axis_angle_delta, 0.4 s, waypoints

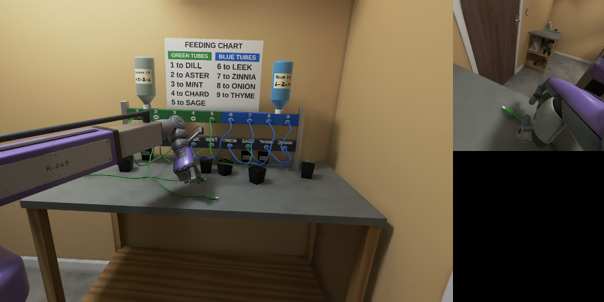R 625 -187 59, 21 -39 -90, -90 -44 -2, 9, tips 17 28 104, 18 68 105, 6 36 87, -9 31 79, -18 32 70. Base. Camera -37 -582 402, 88 39 -28, 42 -91 3

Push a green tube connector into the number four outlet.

position: 0.0 -1.3 -0.4; rotation: -0.12 0.84 -0.54 1.5; thumb: 0.0 0.0 0.1; middle: 0.0 0.0 0.0; ring: 0.0 0.0 -0.1; little: 0.0 0.0 0.1
base: 0.0 0.0 0.0
